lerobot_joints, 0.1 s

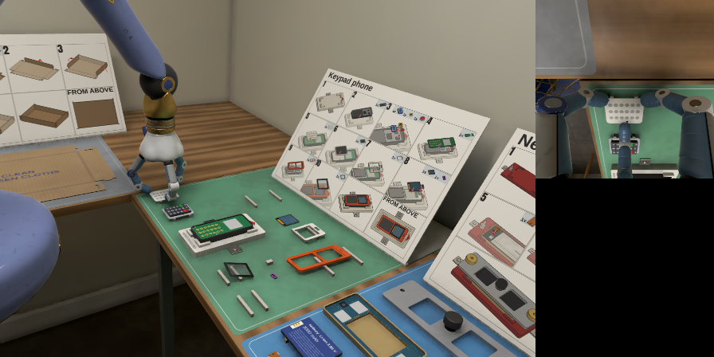R joints -39 41 -15 108 18 33 41, 457 203 828, 0 0 -100, 89 -47 0, 49, tips 0 -33 135, 28 16 135, -28 16 135. Torso joints 540. Camera 205 -632 1293, 48 76 -44, 86 -50 7
{"j1.pos": -39.0, "j2.pos": 41.1, "j3.pos": -14.9, "j4.pos": 107.9, "j5.pos": 17.6, "j6.pos": 33.5, "j7.pos": 40.5, "grip.pos": 34, "thumb_x.pos": 0.0, "thumb_y.pos": -33.0, "thumb_z.pos": 134.7, "index_x.pos": 27.7, "index_y.pos": 16.0, "index_z.pos": 134.5, "middle_x.pos": -27.8, "middle_y.pos": 16.3, "middle_z.pos": 134.7, "t1.pos": 540.4}

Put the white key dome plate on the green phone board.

{"j1.pos": -39.1, "j2.pos": 40.8, "j3.pos": -15.1, "j4.pos": 108.0, "j5.pos": 17.4, "j6.pos": 33.6, "j7.pos": 40.7, "grip.pos": 24, "thumb_x.pos": 0.0, "thumb_y.pos": -31.7, "thumb_z.pos": 134.0, "index_x.pos": 25.2, "index_y.pos": 14.4, "index_z.pos": 132.9, "middle_x.pos": -25.2, "middle_y.pos": 14.5, "middle_z.pos": 133.1, "t1.pos": 540.2}
